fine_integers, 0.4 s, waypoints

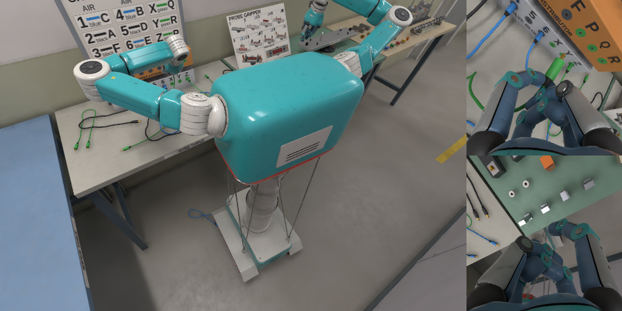R 401 -404 1118, 19 7 -98, -92 -33 -20, 0, tips 0 17 96, 15 0 123, 0 -16 69, -15 0 123. L 509 231 1052, 66 6 -75, 74 7 67, 0, tips 0 -17 96, 7 0 121, 0 16 69, -7 0 121. Base. Camera -424 404 1597, 55 -29 -78, -45 -89 1
40054,-40430,111783,-24279,17105,-1746,0,0,1721,9587,1537,0,12301,0,-1581,6891,-1539,0,12297,50904,23097,105180,17173,18939,7203,0,0,-1730,9611,742,0,12073,0,1595,6908,-726,0,12083,0,0,0

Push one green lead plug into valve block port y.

40008,-40439,111733,-24193,17194,-1853,0,0,2295,8373,1528,0,12304,0,-1693,7666,-1529,0,12299,55786,17253,99180,17572,19244,6696,0,0,-2384,8485,-491,0,11303,0,1658,7586,516,0,11297,8,-2,8
